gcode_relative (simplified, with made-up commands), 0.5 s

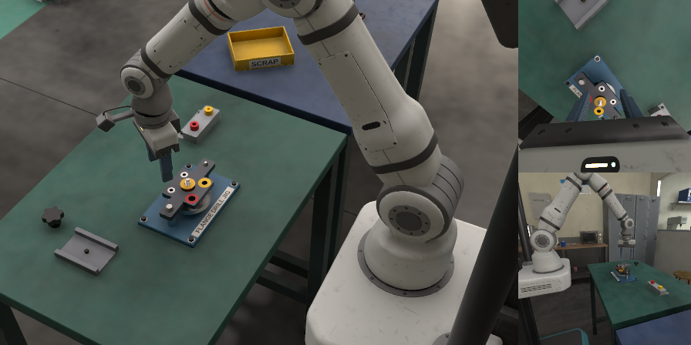R 551 7 128, 0 0 -100, 82 -57 0, 53. Base. Camera -49 779 1099, 31 -62 -72, -90 -44 0

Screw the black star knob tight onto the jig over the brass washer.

G91 G1 X69.8 Y51.3 Z-24.3 A-0.1 B-0.1 C20.4 S53.3
